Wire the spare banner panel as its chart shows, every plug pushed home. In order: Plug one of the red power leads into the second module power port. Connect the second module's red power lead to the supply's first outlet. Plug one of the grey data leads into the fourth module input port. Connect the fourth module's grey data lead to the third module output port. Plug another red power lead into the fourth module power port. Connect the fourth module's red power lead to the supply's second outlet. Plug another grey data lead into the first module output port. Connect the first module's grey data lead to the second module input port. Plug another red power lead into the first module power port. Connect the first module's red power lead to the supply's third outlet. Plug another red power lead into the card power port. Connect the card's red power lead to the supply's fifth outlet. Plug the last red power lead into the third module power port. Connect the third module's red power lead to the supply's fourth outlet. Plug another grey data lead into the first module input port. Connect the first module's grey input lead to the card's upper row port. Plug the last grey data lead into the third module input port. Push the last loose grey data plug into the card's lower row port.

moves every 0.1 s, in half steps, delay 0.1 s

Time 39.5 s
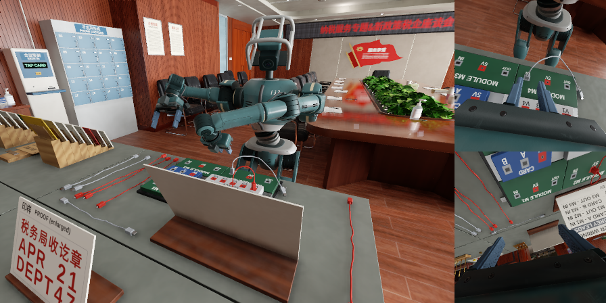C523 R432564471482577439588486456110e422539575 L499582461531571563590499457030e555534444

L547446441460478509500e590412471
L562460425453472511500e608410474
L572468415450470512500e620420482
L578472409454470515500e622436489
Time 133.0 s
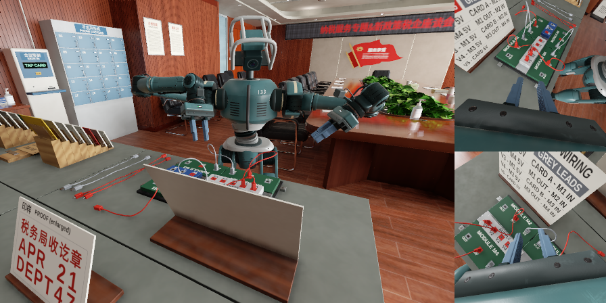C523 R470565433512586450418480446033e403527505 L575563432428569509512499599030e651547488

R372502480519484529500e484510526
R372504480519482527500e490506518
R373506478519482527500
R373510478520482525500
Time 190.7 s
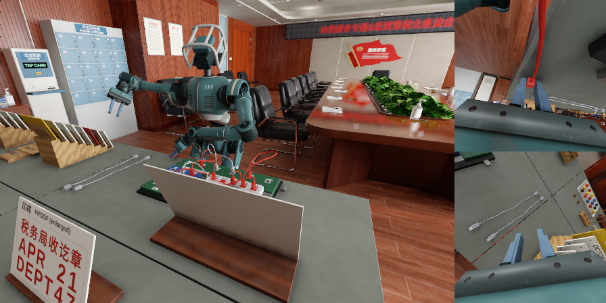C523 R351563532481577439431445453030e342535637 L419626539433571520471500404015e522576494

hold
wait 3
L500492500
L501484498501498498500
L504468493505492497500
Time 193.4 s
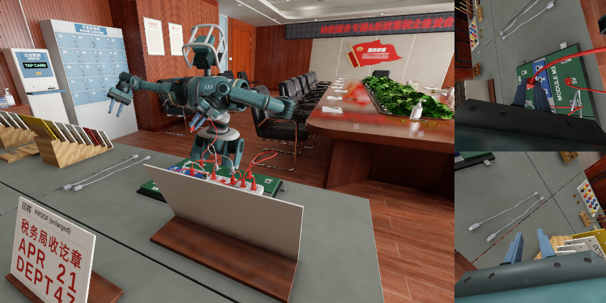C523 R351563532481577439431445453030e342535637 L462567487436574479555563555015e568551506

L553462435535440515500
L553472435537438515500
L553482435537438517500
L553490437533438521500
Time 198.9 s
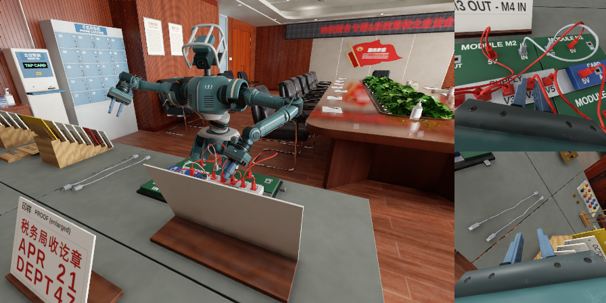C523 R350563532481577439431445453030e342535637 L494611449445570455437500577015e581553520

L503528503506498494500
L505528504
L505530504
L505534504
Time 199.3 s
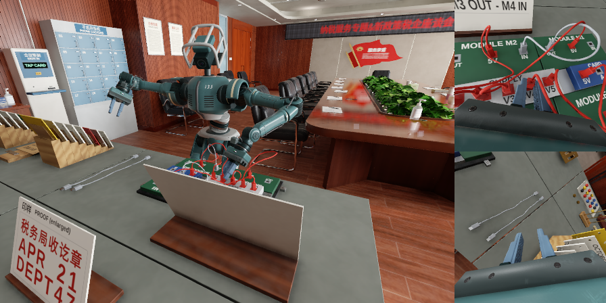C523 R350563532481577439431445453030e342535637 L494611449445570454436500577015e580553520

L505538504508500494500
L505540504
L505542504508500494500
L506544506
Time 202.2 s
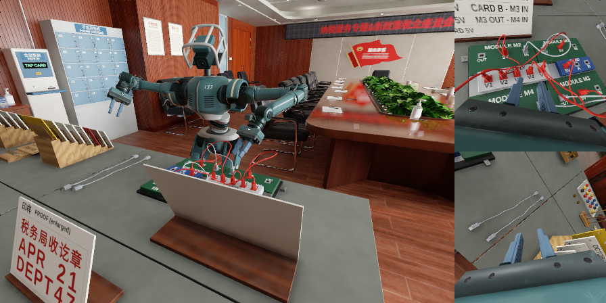C523 R351563532481577439431445453030e342535637 L509589461445570455436500577030e591538539

L507490504
hold
hold
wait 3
L502502501
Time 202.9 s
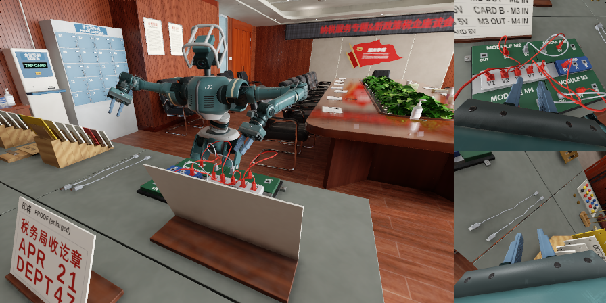C523 R351563532481577439431445453030e342535637 L510588461445570455436500577030e591537540

hold
hold
hold
L496488501
L491472502
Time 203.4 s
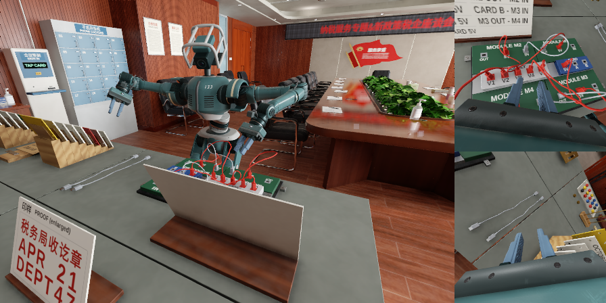C523 R351563532481577439431445453030e342535637 L510588461445570455436499577030e591537540

L483448501
L474428503
L457416504499500502500
L440418505
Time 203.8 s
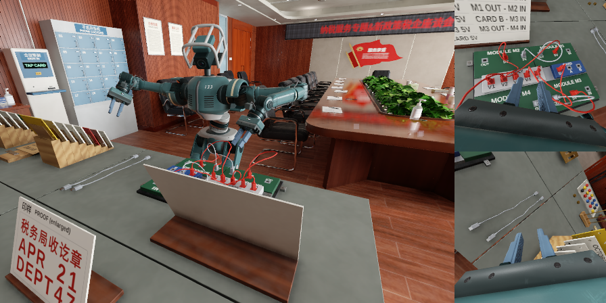C523 R351563532481577439431445453030e342535637 L506576462445570455436500577030e590539538

L421434505
L410456508
L408476508
L414490507e444536422
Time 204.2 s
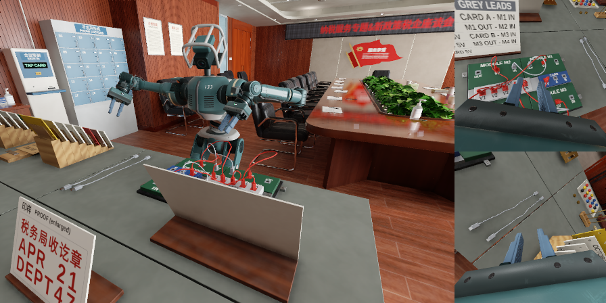C523 R351563532481577439431445453030e342535637 L487564464444570455436500577030e582547521

L434498505e456520445
L457500506
L480500502
hold
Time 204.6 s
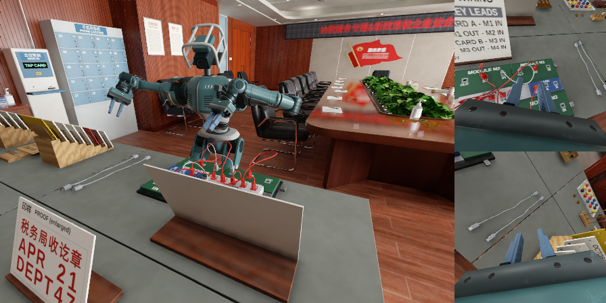C523 R350563532481577439431445453030e342535637 L477563465444570455436500577030e575550512

L500500500
hold
hold
B503504500
B508511500
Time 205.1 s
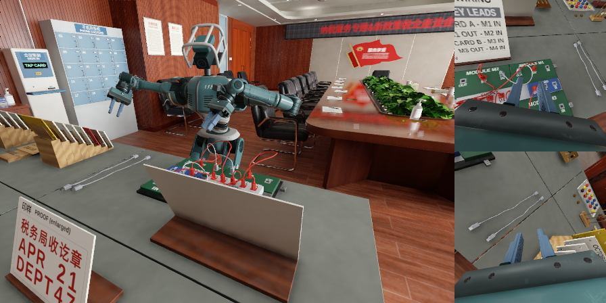C523 R351563531481577439431445453030e342535636 L477563464444569454436500577030e575550512

B514520500
B519527500
B521531501
B523532501
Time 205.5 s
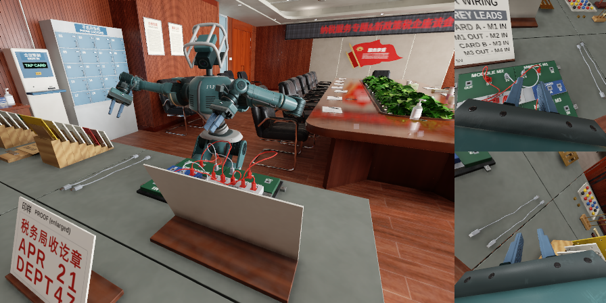C523 R356563522481577439431445453030e348535625 L482563455444569454436500577030e581550501

B523532500
B521529500
B517524500
B512517500
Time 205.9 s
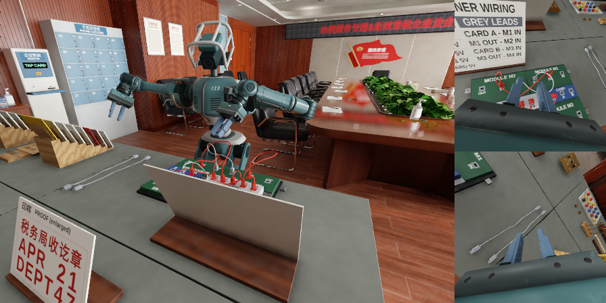C523 R364563506481577439431445452030e355535612 L490563440444570455436499577030e588550488

B506509500
hold
hold
hold
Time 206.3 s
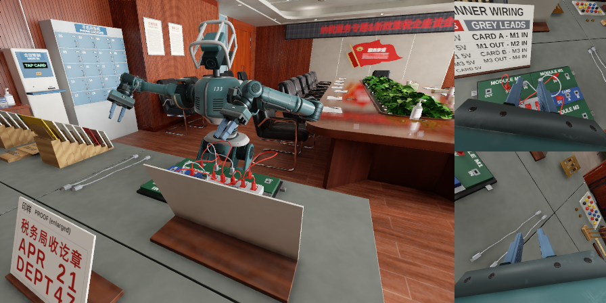C523 R365563504481577439431445452030e356535609 L492563438444569454436500577030e589550485

hold
hold
hold
R500502500501500498503
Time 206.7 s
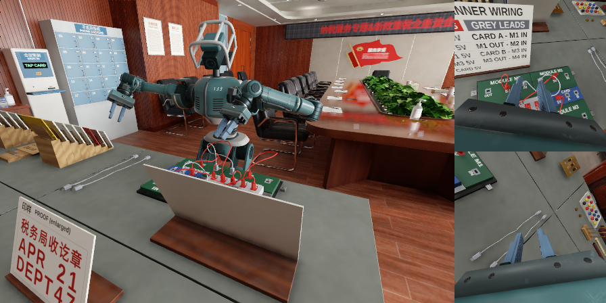C523 R365563504481577439431445452030e356535610 L492563438444569454436500577030e589550486

R503510505504506493500
R507522511510512486500
R515542521518522476500
R520558529524532468500
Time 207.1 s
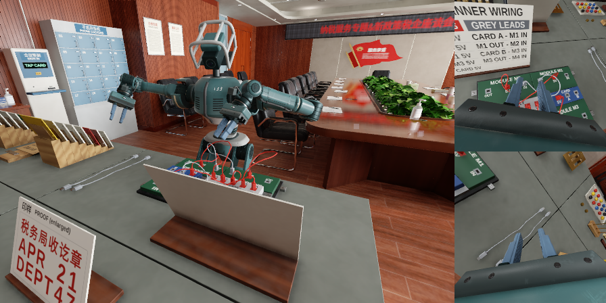C523 R366568507484582446422456455033e356534608 L492563437444569454436500577030e589550485

R525572535532542462500
R528578538537548461500
R530580540538552464500
R529578542541554467500e496488465
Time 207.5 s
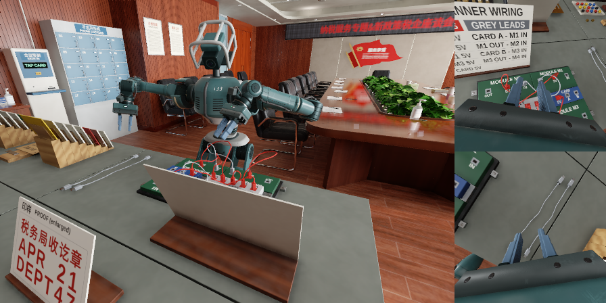C523 R373586515497597475402492482033e355534602 L492563437444569454436500577030e589550485

R529576542544556472500e496488459
R528574540545556476500
R530574540546554480500
R530574540548554485500
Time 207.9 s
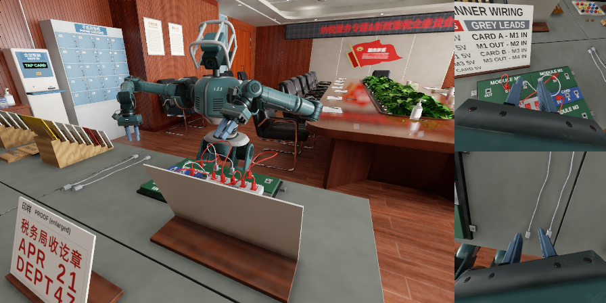C523 R379602524510599507403508523033e354533593 L492563438444569454436500577030e589550485

R526568537547550491500
R522558532542542494500
R516542524530532497500
R510528516521520500500
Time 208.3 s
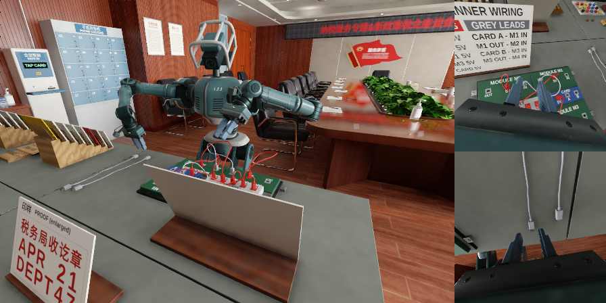C523 R383612529518594528413503549033e354535583 L492563437444569454436500577030e589550485

R506514508510510501500
hold
hold
hold
hold
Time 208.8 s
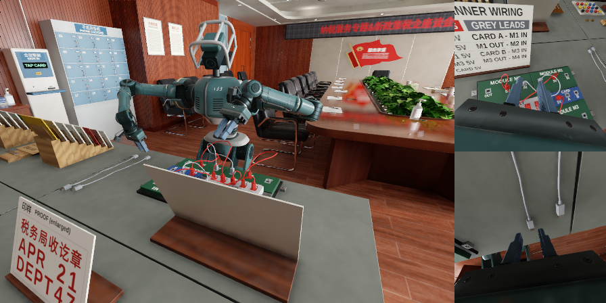C523 R383614530519593531415500553033e354536581 L492563437444569454436500577030e589550485

hold
R501498498
hold
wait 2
R501506502506500495500
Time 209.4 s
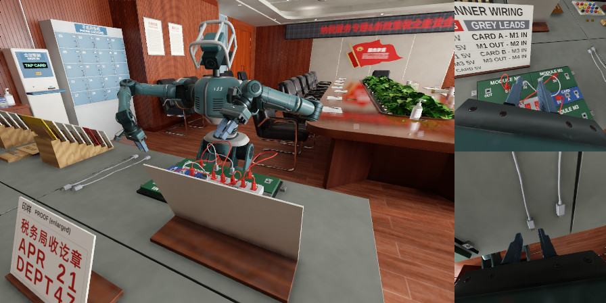C523 R383614530520593531415500553033e354536581 L492563438444569454436500577030e589550485

R503514505514500489500
R503524509524500484500e506508458
R505530512533500481500e509520442
R507534512535500479500e512528441
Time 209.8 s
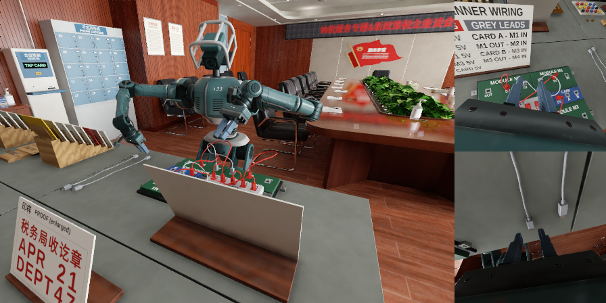C523 R384618532528585545415500553033e355538573 L492563437444569454436500577030e589550485

R507536512532500478500
R503532509524500484500
R502526507513500491500
R501518504
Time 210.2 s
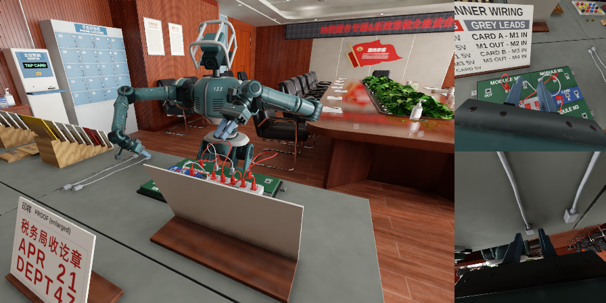C523 R385625534537571559415501553033e358545564 L492563437444569454436500577030e589550485

R500512500502500501467
hold
R500502500
hold
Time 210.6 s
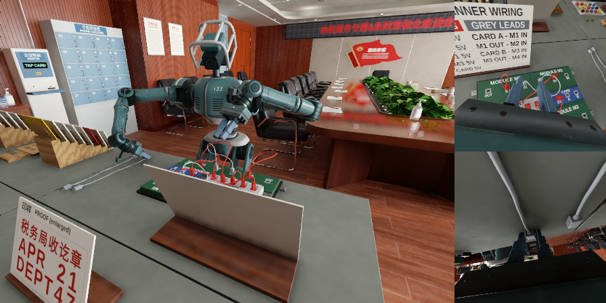C523 R385626534537571560415500553015e358546563 L492563437444569454436500577030e589550485

hold
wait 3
R500492500
R501482498498500499500
R503466490493500502500
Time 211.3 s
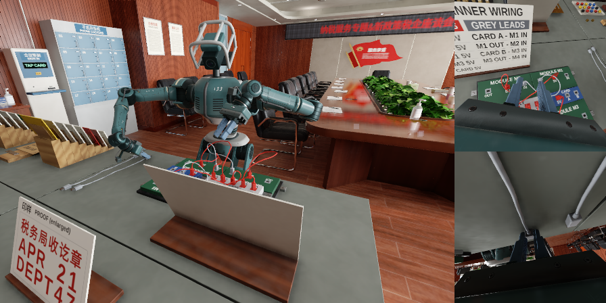C523 R385624534537571559415500553015e358545564 L492563437444569454436500577030e589551485

R507452483486500506500
R511436470476498511500
R517426457468498517500
R523424444463500520500
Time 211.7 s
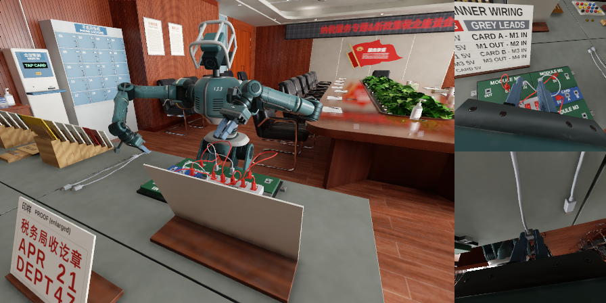C523 R387612528531583547414502552015e356537569 L492563438444569454436500577030e589550485

R527428437460500521500
R532436428458498521500
R536444421458498523500e515452486
R539454414458498523500
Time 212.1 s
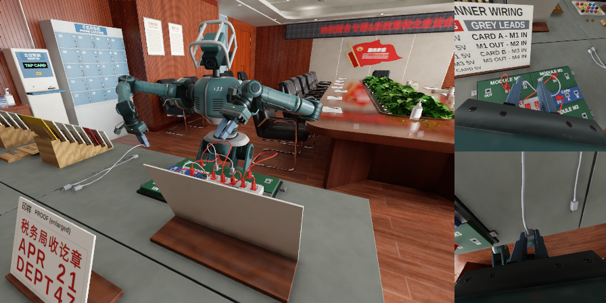C523 R394598513516597520414504550015e358527570 L492563438444569454436500577030e589550485

R542464410458498521500
R543472406458498521500
R546476403458500523500
R547478401460500523500
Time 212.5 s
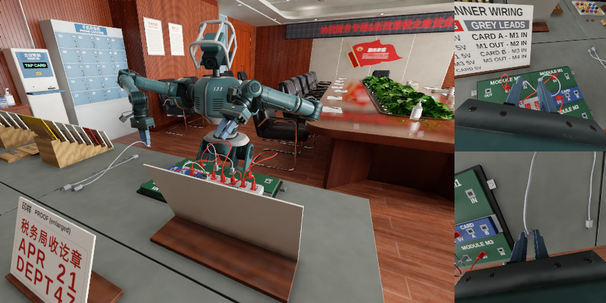C523 R403592494500600490412505548015e364520561 L492563438444570454436500577030e589550485

R545476405460498523500
R544474403459498525500e550468440
R545474405459498525500e556470438
R546476403457498525500e563476436
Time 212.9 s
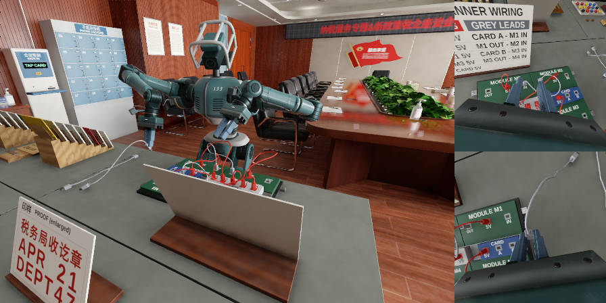C523 R413586474483591462411503546015e374514548 L492563438444569454436500577030e589550485

R543478406459500525500
R537492419464500523500
R529514438471500519500
R518544460480498511500
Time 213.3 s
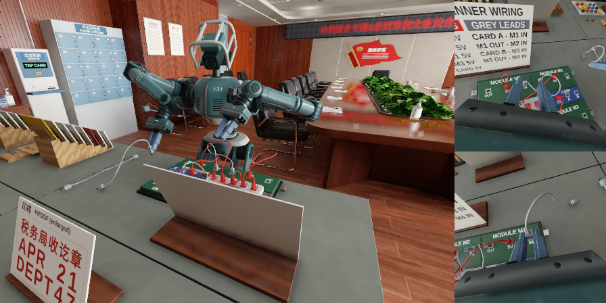C523 R422586456470573439411501545015e386514536 L492563437444569454436500577030e589550485

R509570478489500507500
R502588492495500503500e514550467
R501590498e511552472
R499582502e506550479
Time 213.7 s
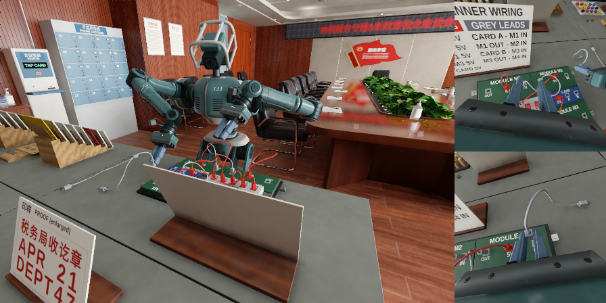C523 R423601454469571437411501545015e390524528 L492563437444569454436500577030e589550485

R499566502e507540483
R499544502e505528489
R500524500e502518494
R500510500
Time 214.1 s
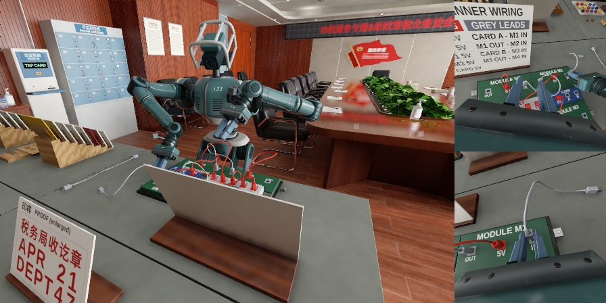C523 R423612454469571437411501545015e391530526 L492563437444569454436500577030e589551485

R500504500
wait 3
R498502501
R497504503501502502500
R498508501
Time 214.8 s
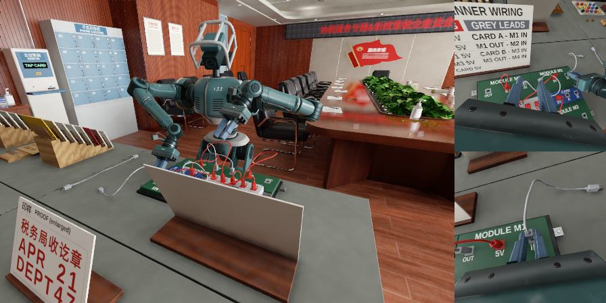C523 R423612454469571437411501545015e391531526 L492563437444569454436500577030e589551485

R500510500
R500512500
R502510501
R500510500
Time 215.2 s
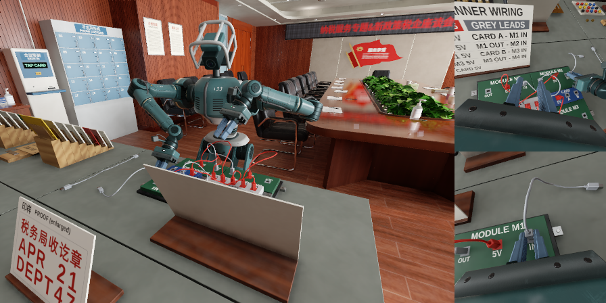C523 R422614455468571437411499546015e391532525 L492563438444569454436500577030e589550485

R500512500
R500514500
R500518500
R500518500
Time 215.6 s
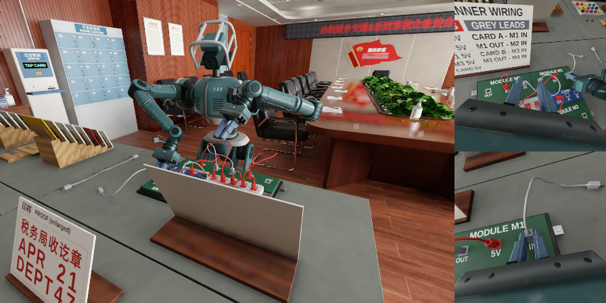C523 R423616455467570437411499546015e391533525 L492563438444569454436500577030e589550485

R498520499
R498524499
R498528499
R498530499
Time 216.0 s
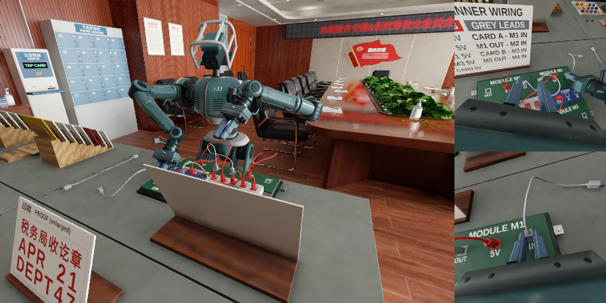C523 R423616455467570436411499546015e391535525 L492563438444569454436500577030e589550485

R498526499
R498526499
hold
hold
R498514499
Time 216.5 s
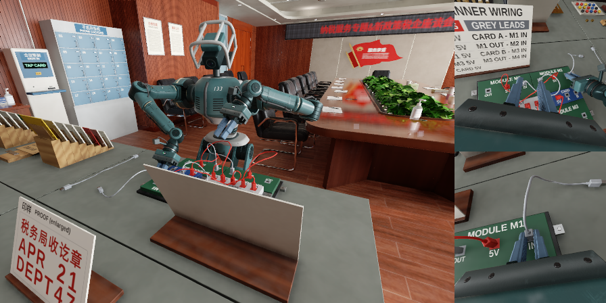C523 R423617455467569436411500546015e391535525 L492563438444569454436500577030e589550485

R498502499505498497515
R498500499
hold
hold
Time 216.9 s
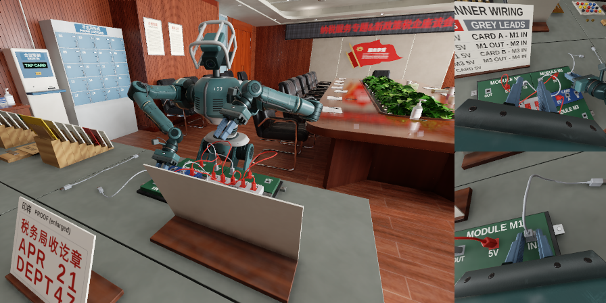C523 R422617454468571437411500545030e391535525 L492563437444570454436500577030e589551485

R502496501
R505492506e504486499
R508482515
R515466527
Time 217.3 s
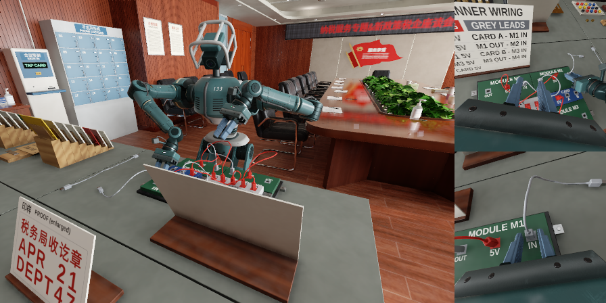C523 R423615456468571437411500545030e391532525 L492563437444569454436500577030e589550485

R519448539
R527430550
R531416557e499436523
R529408555e505430526
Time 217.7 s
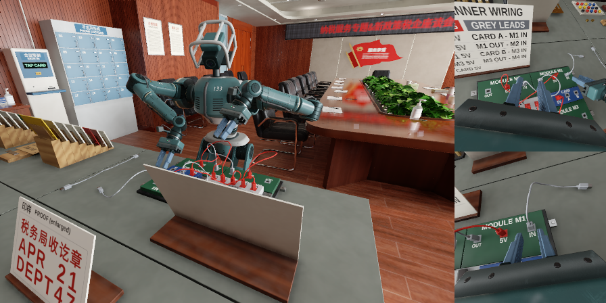C523 R428601466468571437411500545030e389522529 L492563437444569454436500577030e589550486

R523402547
R518394537
R513392527
R509396517e500440542
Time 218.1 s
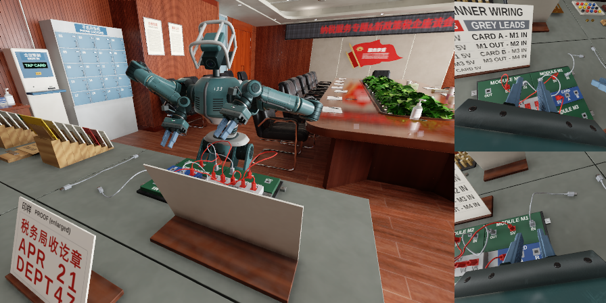C523 R433580474468571437411500545030e388509537 L492563437444569454436500577030e589550485

R507410512
R506432508
R503458505500502500500
R501478502
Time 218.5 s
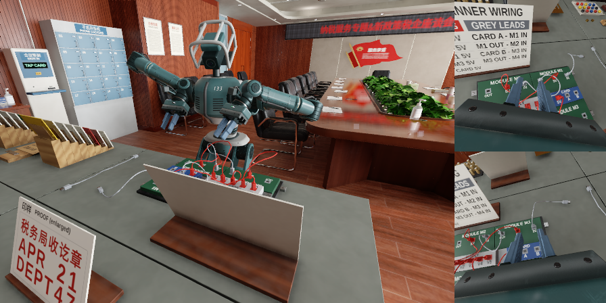C523 R434564477468571437411500545030e388501543 L492563438444569454436500577030e589550486

hold
hold
hold
B501501504
B503503516
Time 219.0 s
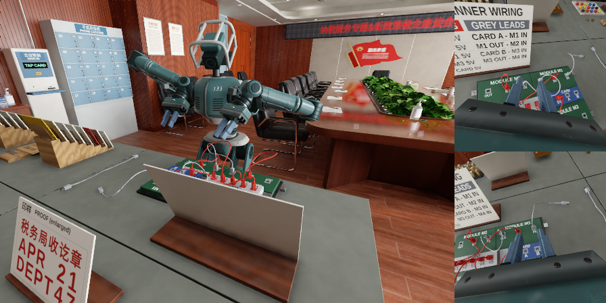C523 R434564477468571437411500545030e388501543 L492563437444569454436500577030e589550486

R501502498 B507507534
B511512550
B513515562
B514516568
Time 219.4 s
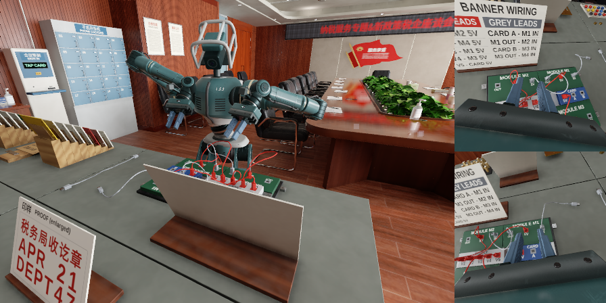C523 R446564467475571434407500536030e396501525 L508563434450569449428500570030e602550494

B514516569
B513515563
B511512552
B508508537
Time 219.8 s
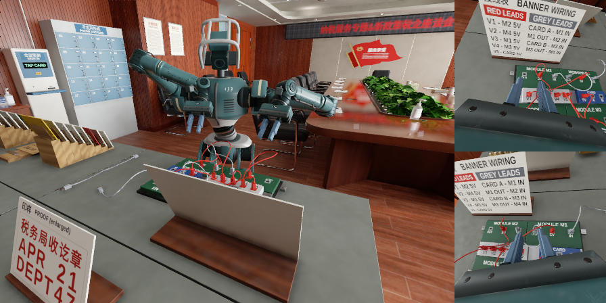C523 R474564452489571430401500516030e410501502 L541563433461569439416499554030e619550509

B504504519
hold
hold
hold
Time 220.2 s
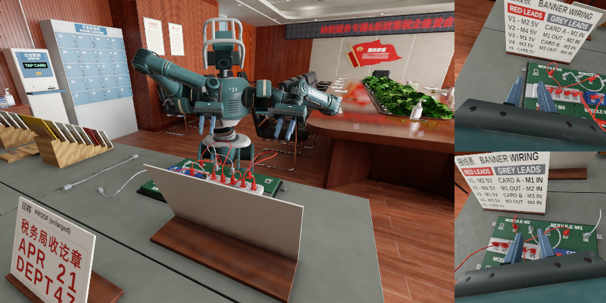C523 R478564450491571430401500512030e413501498 L546563434463569438414500551030e621550512

hold
hold
R484500499503498503503
R463500499508496507500
